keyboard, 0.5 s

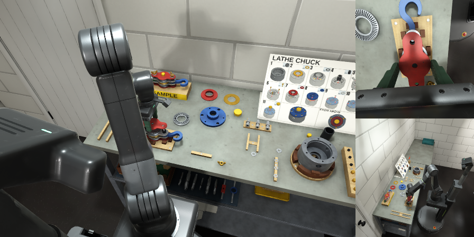R -164 809 707, 0 100 0, -29 0 -96, 65. Base. Camera 921, -5 75 67, 100 7 0

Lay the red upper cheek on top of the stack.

> d2 f1 x9
